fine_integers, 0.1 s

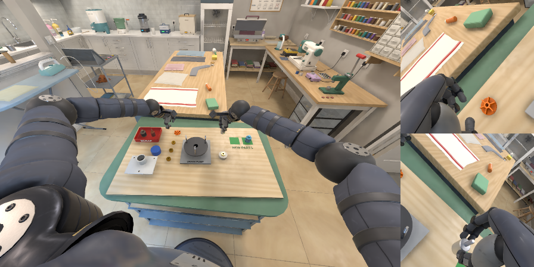R 656 112 154, 0 0 -100, 87 50 0, 16, tips 15 31 124, 23 63 125, 6 62 125, -10 41 57, -22 41 51. L 621 420 104, 0 0 -100, -100 -7 0, 16, tips 17 -25 106, 17 -69 108, 7 -44 74, -10 -41 65, -22 -40 59. Base. Head 22 46. Camera 125 31 651, 65 26 -72, 38 -93 0
65603,11179,15420,15693,27167,-18,1647,1540,3104,12395,2330,6294,12492,570,6207,12498,-976,4132,5664,-2169,4141,5088,62074,42024,10398,22924,-21476,25,1648,1717,-2498,10639,1700,-6933,10788,659,-4359,7382,-998,-4070,6542,-2159,-3952,5920,0,0,0,3854,7990

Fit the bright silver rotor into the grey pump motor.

62617,14620,17298,14735,27699,-20,163,1635,4577,11903,2235,5622,12301,552,5364,12154,-987,4142,5660,-2099,4063,5134,62048,42047,10424,22934,-21474,33,1622,1712,-2505,10638,1658,-6882,10818,661,-4312,7363,-1001,-4082,6484,-2131,-3949,5856,2,0,-1,3857,7989
